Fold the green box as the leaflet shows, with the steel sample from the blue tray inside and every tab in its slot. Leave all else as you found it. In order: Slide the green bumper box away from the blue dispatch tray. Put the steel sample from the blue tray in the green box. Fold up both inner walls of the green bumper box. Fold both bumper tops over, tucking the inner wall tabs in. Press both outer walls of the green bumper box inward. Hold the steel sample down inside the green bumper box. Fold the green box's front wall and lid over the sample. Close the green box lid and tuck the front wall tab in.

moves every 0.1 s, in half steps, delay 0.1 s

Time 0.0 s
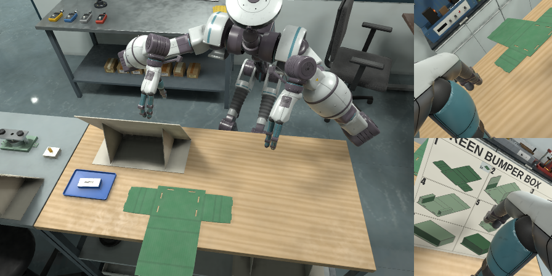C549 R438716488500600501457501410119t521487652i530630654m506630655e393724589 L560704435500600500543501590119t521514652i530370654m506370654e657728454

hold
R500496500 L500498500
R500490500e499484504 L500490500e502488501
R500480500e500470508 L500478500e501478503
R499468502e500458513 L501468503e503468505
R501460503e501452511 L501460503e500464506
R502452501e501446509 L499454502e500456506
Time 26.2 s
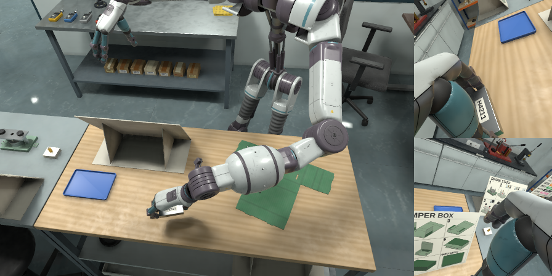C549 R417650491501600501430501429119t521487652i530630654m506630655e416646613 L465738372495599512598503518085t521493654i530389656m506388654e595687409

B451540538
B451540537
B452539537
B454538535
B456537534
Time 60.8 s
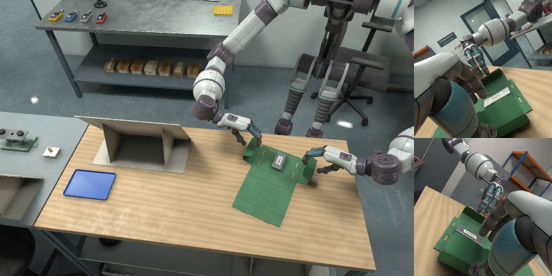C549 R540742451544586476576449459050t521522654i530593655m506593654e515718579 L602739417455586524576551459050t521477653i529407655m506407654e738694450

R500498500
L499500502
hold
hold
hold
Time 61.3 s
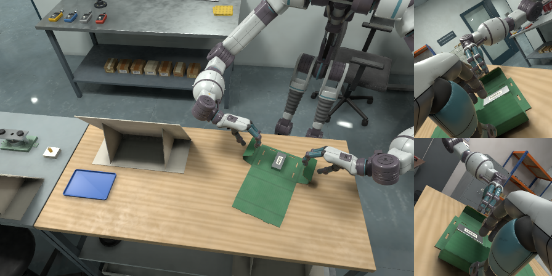C549 R540741451544586476576450459050t521522654i530593655m506593654e515717579 L602738417455587523576550459050t521477653i529407655m506407654e738694450

L499500502
hold
hold
hold
R508504496 L492506504
R516506490502498501500 L485512508501500498500
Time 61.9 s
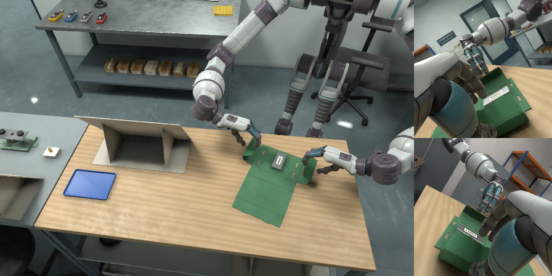C549 R540741451544586476576450459050t521522654i530593655m506593654e515717579 L602738418456587523576550459050t521477653i529407655m506407654e738694450

R525504487503498503500 L474506515499500496500
R528496484504500508500 L468492515496500492500
R531492482503500509500 L465486518494500492500
R533492483503500509500t500501499 L467488519496500492500t500499500
R532496485504500508500e507504483 L469496520497500495500
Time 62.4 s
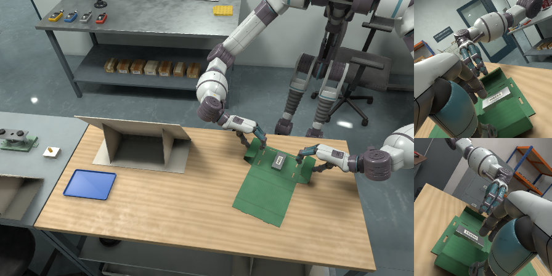C549 R547741448540589479579455459051t522522654i530593655m506593654e515717574 L596738421460589521579545458051t521478653i529407655m506407654e733693447

R530496484 L470494516497500495500
R526498485501500503500t500502500 L474496515497500495500t501498500
R523498488501500503500 L477498514t500497500
R520498490501500503500 L480500510498500499500t501497500e488496492
R518500491t500503500 L482500509
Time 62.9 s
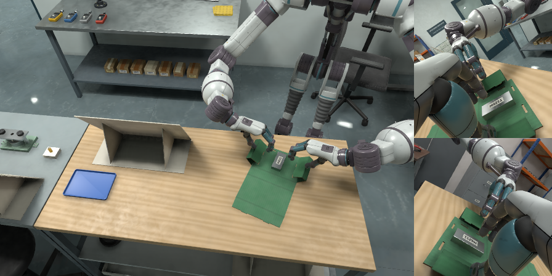C549 R553740445536591481581459458051t521522653i530593655m506593654e516717571 L589737425464591519581541457051t521478653i529407655m506407654e729692445

Lt501497500
R505502497
Rt501502500 L499500497t500500499
Lt500501500
L500500500
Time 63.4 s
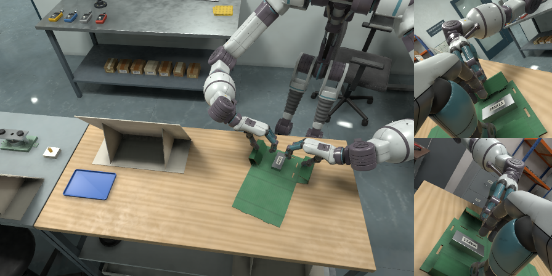C549 R555740444536592481581460458050t521523653i530593655m506593654e516717570 L587737425464591519581541457048t522475653i529407655m506407654e728692444

Lt500502500
Lt500501500
L503500499t500501500
hold
hold
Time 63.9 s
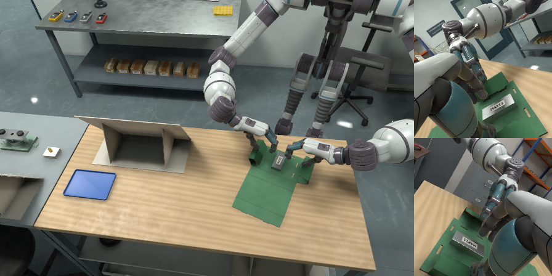C549 R555740444536591481581460458049t521523653i530593655m506593654e516717570 L588737425464591519581541457050t521477653i529407655m506407654e729692444

hold
R503504499 L513490493503500505500
R505506497 L530480484505500510500
R505508497 L556484469508500513500
R503510499t501500501 L571498461508500513500
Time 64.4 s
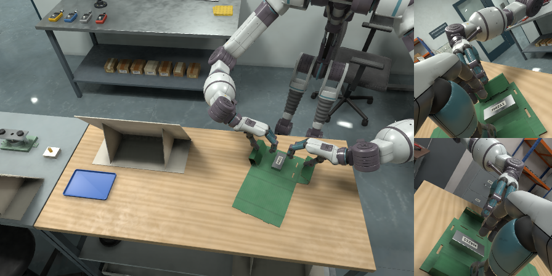C549 R555741444536591481581460458049t521524653i530593655m506593654e517718570 L590735424461590520579544458050t521477653i529407655m506407654e731692446

R500510500 L566520464e536504518
R497512501 L543532476
R497514501t501499500 L521534488502500501500
R497518501 L506526494501500503500
Rt501496500 L501514498501500503500
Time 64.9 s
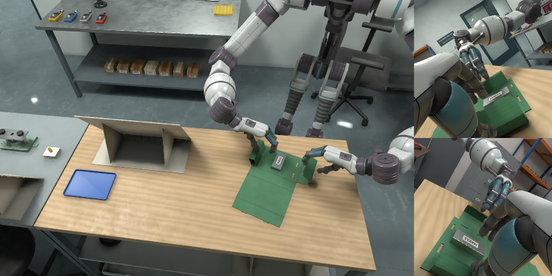C549 R555742444535592481581460458046t522527653i530593655m506593654e517718570 L603739418455586524576551460050t521477653i529407655m506407654e738695450

Rt500494501 L501504498
Rt500492501
Rt500492501
Rt500491501
R503514499t500490501
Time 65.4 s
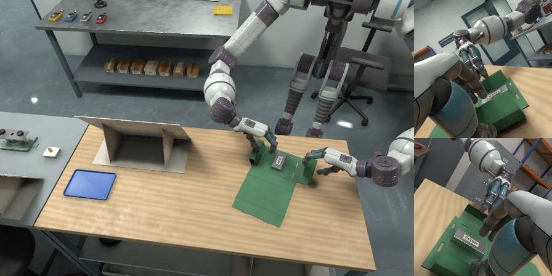C549 R555742444535592481581460457046t521527653i530593655m506593654e517718570 L603740418454586524576552460050t521477653i529407655m506407654e738695451

hold
Rt500489501 L497500497
Rt500488501 L495500496
hold
Rt501487501
hold
Rt500486501
L496500501
Rt500486502 L489498503499500497500
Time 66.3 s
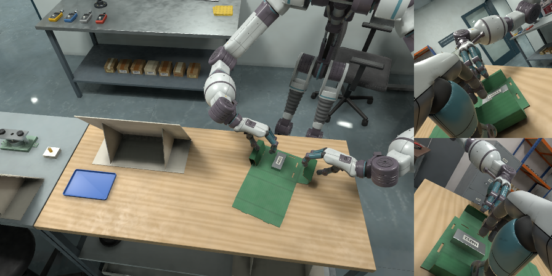C549 R555742444535592481581460457047t521525653i530593655m506593654e517718570 L602740417454586524576552460050t521477653i529407655m506407654e738696450

Rt500486502 L479496508497500495500
Rt500485502 L471490512496500492500
L467490517497500491500
L468488515495500490500
Rt500491500 L468490515496500492500t500499500e482484484
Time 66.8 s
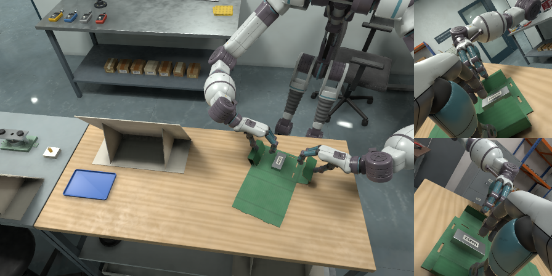C549 R555742444535592482581461457055t521518654i530593655m506593654e516717570 L597739420459589522578546459051t521478653i529407655m506407654e734694448

Rt501497499 L469494513495502494500
Rt501505499 L471494512497500497500t500498500
Rt500508499 L477500514497500495500
Rt500509500 L481500513
Rt500510500 L482500511
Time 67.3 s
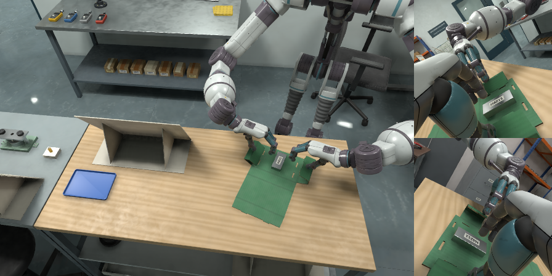C549 R555743444535592481581460457059t522514653i530593655m506593654e517718570 L590737423464591519581541457050t521477653i529407655m506407654e730692445

Rt500509500 L487504508
Rt500508499 L492504504
hold
hold
Lt500501500
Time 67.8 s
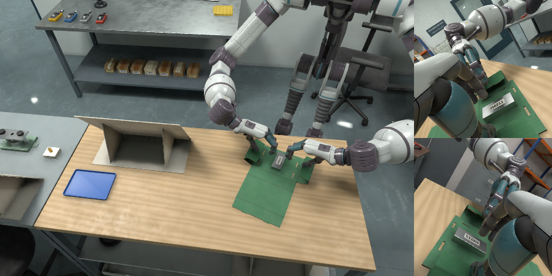C549 R555743444536591481581459458048t522525653i530593655m506593654e517718570 L588737425464591519581541457050t521477653i529407655m506407654e729692445

hold
Rt499499501
Rt499498501 L502504501
L501506503
Rt500498500
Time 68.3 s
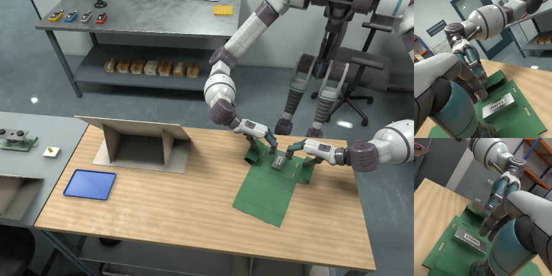C549 R555743444536591481581459458048t521525653i530593655m506593654e517718570 L588737425464591519581541457050t521477653i529407655m506407654e729692445

Rt500498500
hold
hold
hold
R492478504496502492500 L510488495504500508500
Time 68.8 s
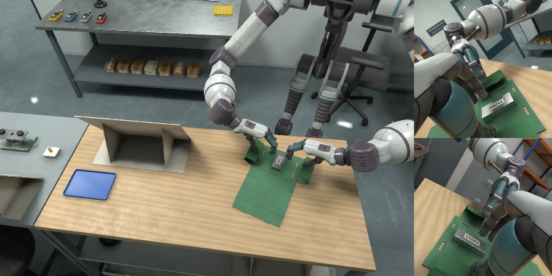C549 R555743444536591481581459458050t521523653i530593655m506593654e517718570 L588738425464591519581541457050t521477653i529407655m506407654e729693445

R479458512492502487500 L523478486508500513500
R449464528491500482500 L553480472509500518500
R429488541491498482500 L571494461509500518500e547506523
R430516537492500485500 L570520463508500515500
R450530524495500488500t500501500 L548532473507500511500
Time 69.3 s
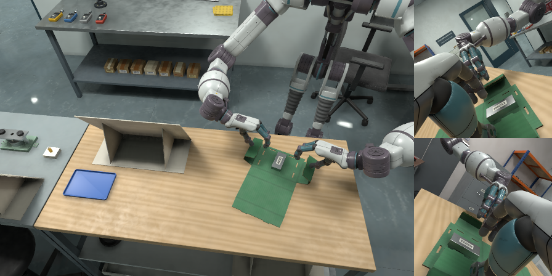C549 R545737449546585475575448460050t521523653i530593655m506593654e516718578 L599734420454585524575552460050t521477653i529407655m506407654e737694450

R476526511 L523528488
hold
R500502500500500500500
hold
hold
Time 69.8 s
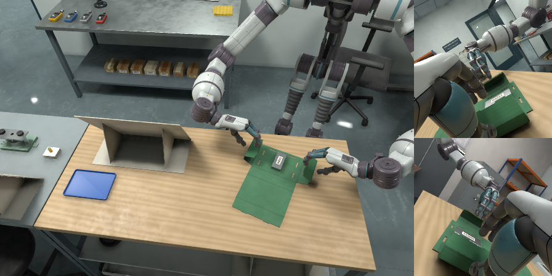C549 R540741451549583474573444461050t521523653i530593655m506593654e516719579 L603738417451583526573556461050t521477653i529407655m506407654e738696451

hold
hold
L501500498
hold
L500498500
hold
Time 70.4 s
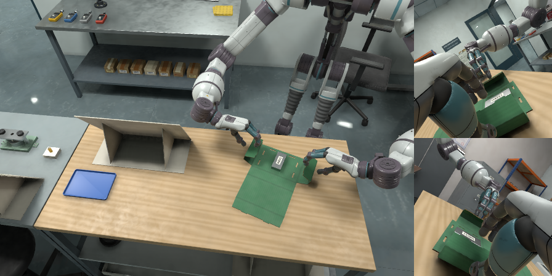C549 R540741451549583474573444461050t521523653i530593655m506593654e516719579 L603738417451583526573556461050t521477653i529407655m506407654e738696451

hold
hold
L508514494507500513500t500496500i500505499m500503500
L518526491512500523500t500495500i500507499m500504500
L514530494514500523500t500495500
L503514499508500515500t500496500m500504500
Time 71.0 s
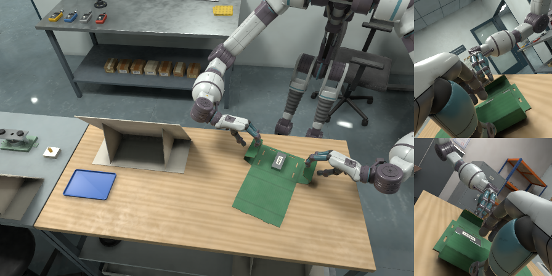C549 R540741451549583474573444461050t521523653i530593655m506593654e516719579 L605742416442575531566566465042t521473653i529413654m506410654e737702455

L492506504t500501500i500499500m500499500
L489504507500500500500t500494499i500503500m500501500
R499502502 L484498510493500487500t500499500i500500501
L480492510487500475500t500497500i500501500m500501500e505460470
L476486511482500469500t500496500i500501500m500501500e504446461
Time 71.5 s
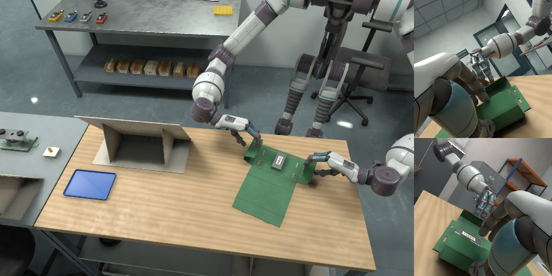C549 R540741451549583474573444461050t521523653i530593655m506593654e516719579 L602742418446579529570561463037t521470653i529414655m506412654e736701454

L477490514483500467500m500501500e497448461
L477490514482500469500t500495499i500503499m500502500e490452463
L475492513482500469500t500502500i501499500e484454464
L475494513482500469500e476454463
L477496514483500467500t500504501
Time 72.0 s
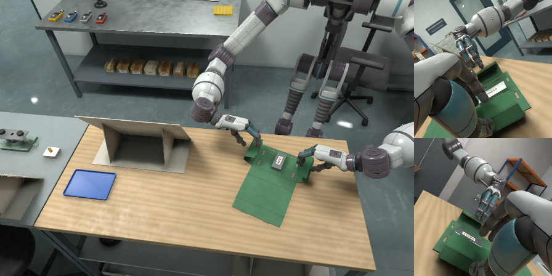C549 R540741451549583474573444461050t521523653i530593655m506593654e516719579 L597741420470594516583534456035t521469653i530415654m506414654e733689444

L477496514483500467500
L475500513482500469500
L475502513482500469500
L477502512482502469500t500498499
L477502512483502467500t500497499
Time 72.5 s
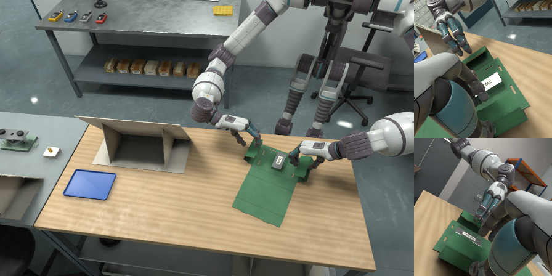C549 R540741451549583474573444461050t521523653i530593655m506593654e516719579 L592741423497600501588503453038t521473654i530414654m506414654e723680436

L477506512483500467500t500496499
L477508512483500467500
L477510512482500469500t500496500e431474478
L480510510482500469500t500495500
L482510511484500470500
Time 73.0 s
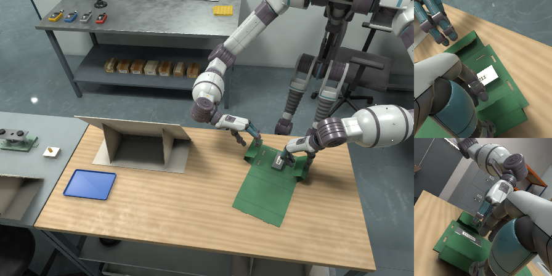C549 R540741451549583474573444461050t521523653i530593655m506593654e516719579 L589743424524596487585472455037t521471654i530414654m506414654e706674430

L487508508490500480500
Lt501496499
L500502500t501496499
hold
hold
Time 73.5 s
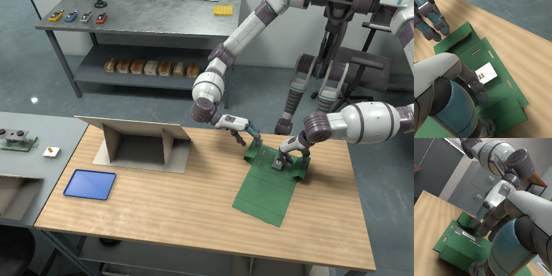C549 R540741451549583474573444461050t521523653i530593655m506593654e516719579 L587744425533593482582463457035t522469653i530414654m506414654e700673429

L495504503499502496500
L492508504496500492500
L492510504496500492500
L497510501497500495500
L502508501
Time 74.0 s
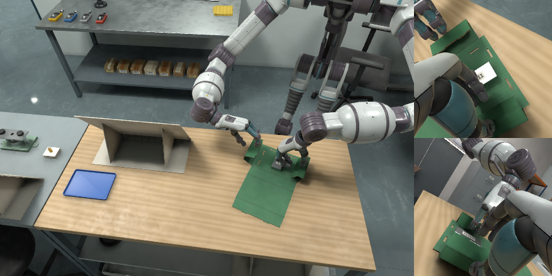C549 R540741451549583474573444461050t521523653i530593655m506593654e516719579 L587745426537591480580458457035t521469653i530414654m506414654e697673429

L503508499
hold
L500506500t500498500
L495504503501500503500
L492500506
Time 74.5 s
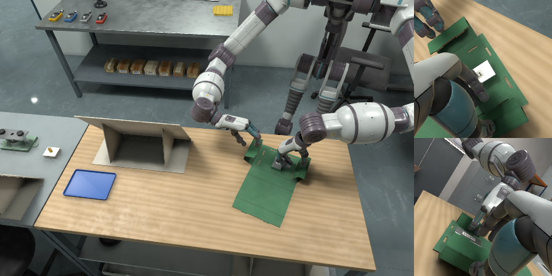C549 R540741451549583474573444461050t521523653i530593655m506593654e516719579 L587746425537591480580458458036t521470653i530414654m506414654e697673429

L490498505504500508500
L487496507505500510500t500495499
L488496505505500510500
L487498507504500508500
L492500504503500505500t500498500
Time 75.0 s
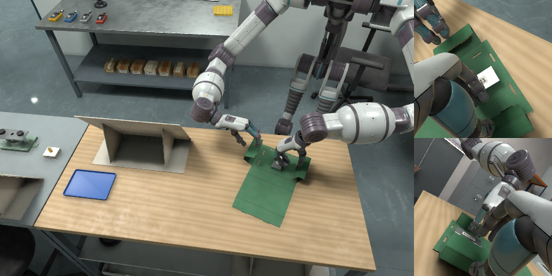C549 R540741451549583474573444461050t521523653i530593655m506593654e516719579 L584745427531593483583464456033t521467653i530414654m506414654e697675430

Lt500502500
hold
hold
R500508500501500503500t500504500i500496500m500497500 L500484500507500513500t500505500i500496500m500497500
R501514498504500508500t500505500i500495500m500495500 L503470499513500525500t500508500i500493500m500493500
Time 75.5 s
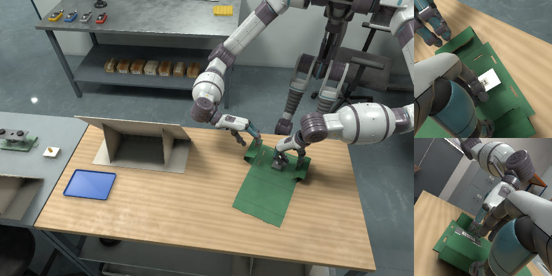C549 R540742451549583474573444461048t521524653i530593655m506593654e516719579 L583745428528595485584468456036t521470653i530414654m506414654e699675430

R506514495507500513500t500505500i500495500 L521466488519500533500
R513508493507500513500t500504500i500495500m500495500 L538474478520500536500e591512516
R513504493507500513500t500503499i500498499m500499500 L553488471520500536500e600516523
R510504495505500510500t501510498i500493499m500497500 L553496471520500536500e595522530
R506500494t500500499i500499500m500501500 L551506472520500536500
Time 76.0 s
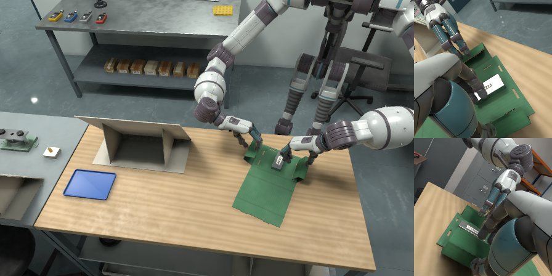C549 R542744450540589478578454458034t522531653i530585654m506587654e514717577 L590739424499600500588501453049t521477653i530407654m506407654e720679435

R509502497501500503500t500505499i500496499m500498499 L546514474520498536500
R515500492507500511500t499496501i500502500m500499500e497496489 L536522480519498533500
R523496488512500523500e488484479 L525522487517500533500
R524494484516500530500i500503501e482476471 L516520490516500530500
R525496487517500533500t500498501e483472467 L508518494514500528500
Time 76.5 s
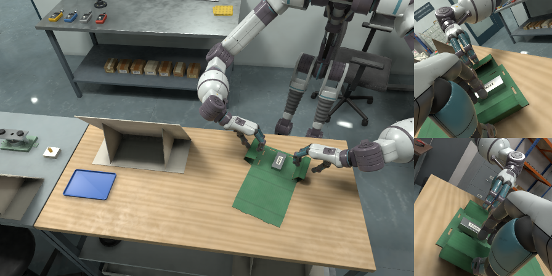C549 R545744448528595485584468456035t521530653i530585654m506586654e512714573 L597743420471595515583533455049t521477653i530407654m506407654e733689444

R523500488518500531500 L503512497509498518500
R523498488516500530500t500501500
R523502488516500530500 L499502502
R523504488517500533500
R523504486517500533500t501503499
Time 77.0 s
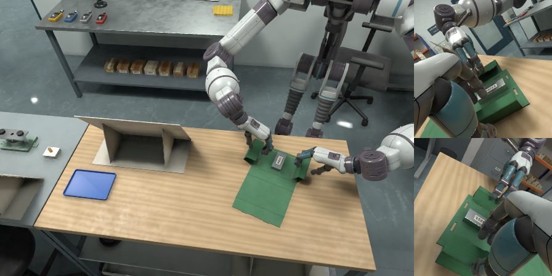C549 R550745446502600499588498453037t521529654i530586654m506585654e510708563 L597744420464591519581541458049t521477653i530407654m506407654e734692447

R523506488516500530500
R520508490516502530500
R518508489516502530500
R518508489515500532500t500500501
R518510489516500530500
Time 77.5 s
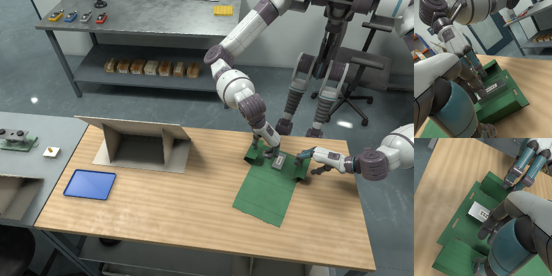C549 R554746444475596513585528455034t522531653i530586654m506585654e512704550 L597744420464591519581541458049t521477653i530407654m506407654e734692447

R513508493510500520500
hold
Rt500500499
hold
hold
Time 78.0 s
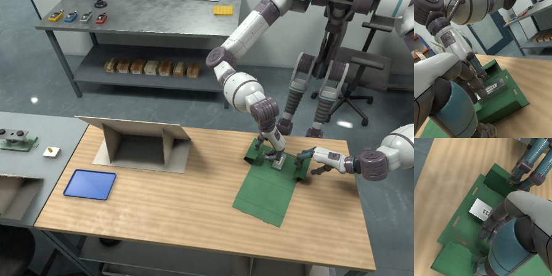C549 R555747443467593517582538456035t522530653i530586654m506585654e513702545 L597744420464591519581541458049t521477653i530407654m506407654e734692447

hold
hold
R503498499
hold
hold
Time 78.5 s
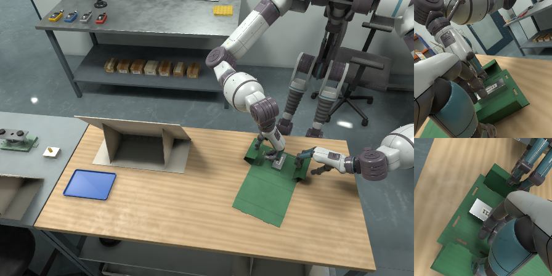C549 R555747443467593517582538456035t521530653i530586654m506585654e513702545 L597744420464591519581541458049t521477653i530407654m506407654e734692447

hold
R492482504494500486500t500498500i500503500m500503500
R482464509486500472500t500494500i500506500m500506500
R467462517482500465500t500491500i500509500m500509500
R461476523480500462500t500489500i500510500m500511500
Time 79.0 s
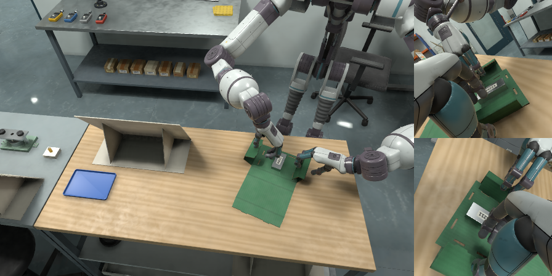C549 R553742444480598510586522454045t521525653i530591655m506591654e510703552 L597744420464591519581541458049t521477653i530407654m506407654e734692447

R456486526480500462500t500489500i500511500m500511500
R454490526480500462500t500488500i500511500m500511500
R457494522482498465500t500491500i500509500m500509500
R462498522482500465500
R469502518480500462500
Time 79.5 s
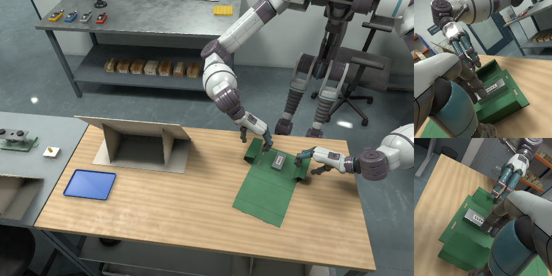C549 R544739449511599494588487454075t521510653i530606655m506606654e507707569 L597744420464591519581541458049t521477653i530407654m506407654e734692447

R475508513480500462500
R483512507480498464500
R492518504482500465500
R505526497486500471500
R515532492490500478500
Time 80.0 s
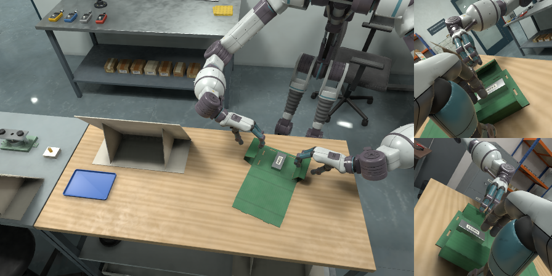C549 R542742451540589479579455458077t521510653i530606655m506607654e513715577 L597744420464591519581541458049t521477653i530407654m506407654e734692447

R523536486
R525540487500500500500
R523530488502500507500
R518516491503500509500
R518498491503500509500e501500490
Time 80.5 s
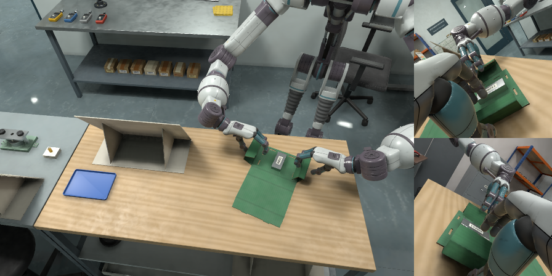C549 R547749448541589478578454459077t521509653i530606655m506607654e517719575 L597744420464591519581541458049t521477653i530407654m506407654e734692447

R520490490506500508500
R523484488504502508500
R523482488503500505500
R523482488501500503500
R523484488t500503501
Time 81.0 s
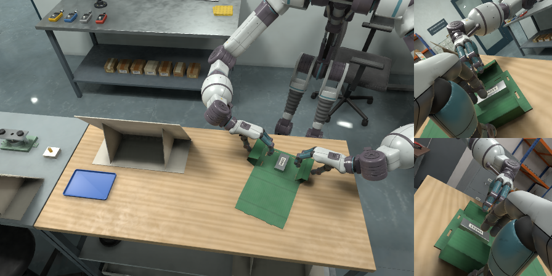C549 R551747445536591481581459457079t521507653i530606655m506607654e516718573 L597744420464591519581541458050t521477653i530407654m506407654e734692447

R525488487
R525492487t501505501
R525496487t501507500
R523498488t501509500 Lt501496500
Rt501510500
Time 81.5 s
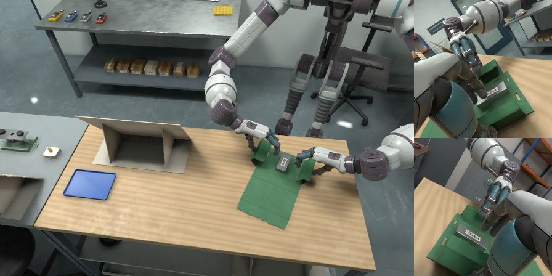C549 R556743443535592481581460457082t521504653i530606655m506607654e517717570 L597744420464591518581541458053t521480653i530407654m506407654e734692447

R510506495t501510500 Lt502495500
Rt501509501 Lt502494500
hold
Rt501507501 Lt502494500
hold
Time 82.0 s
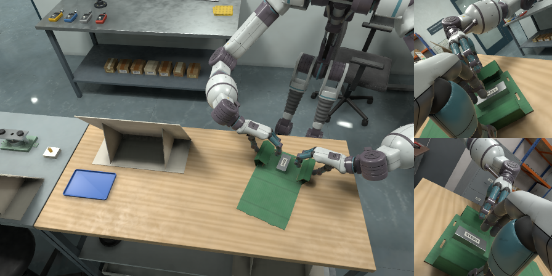C549 R558743442535592482581460457074t521512653i530606655m506607654e517717569 L597744420464591518581540458051t521479653i530407654m506407654e734692447

Rt501504500 Lt501494500
Rt501503500
Rt501502500 Lt501493500
Rt501500500
hold
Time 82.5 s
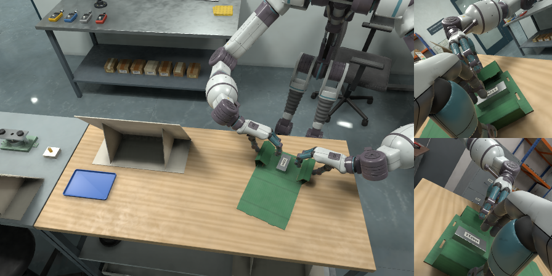C549 R558743442535592481581460457073t521513653i530606655m506607654e517718569 L598744420464591518581540458050t521478654i530407654m506407654e734692447

Rt501499500
R504504499
R512498495t500500501
R519494491t500500501 Lt501495499
R527496487
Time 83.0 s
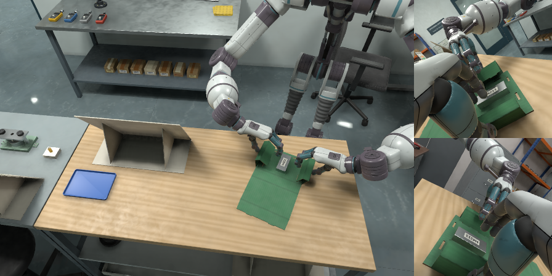C549 R560742441536591481581460457079t521507654i530606655m506607654e518718568 L597744420464591518581540458050t521477654i530407654m506407654e734692447

R524502489
R515504492t501505500
R505504497498502499500
Rt501505500
hold
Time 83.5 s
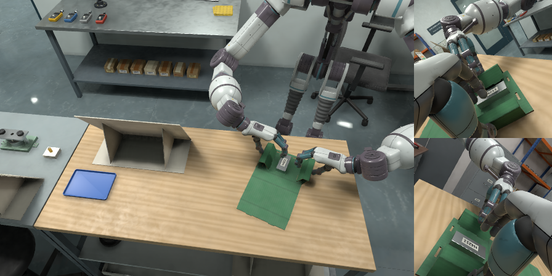C549 R563742439535592481581460457078t521508654i530606655m506607654e519719567 L597744420464591518581541458049t522477653i530407654m506407654e734692447

R500502500501500498500 Lt501495499
Rt501505499
Rt501502500i500499500m500499500
R487502508499500497500t500499500i500496500m500496500
R464504520496500492500i500492500m500492500
